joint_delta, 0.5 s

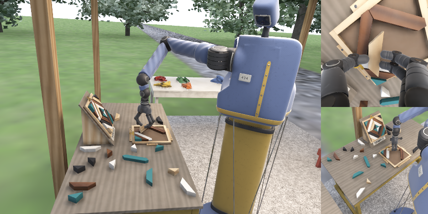R joints 81 121 -116 125 -58 -15 -3, 169 -701 912, 0 1 -100, -2 100 1, 25, tips 0 -25 159, 15 23 160, -15 23 160. Torso joints 866. Base. Camera 1479 119 1659, -83 -44 -35, -49 87 6

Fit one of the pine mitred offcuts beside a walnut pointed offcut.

R494538513429509546495485t500509496i500493497m500492497 T499 B500500500
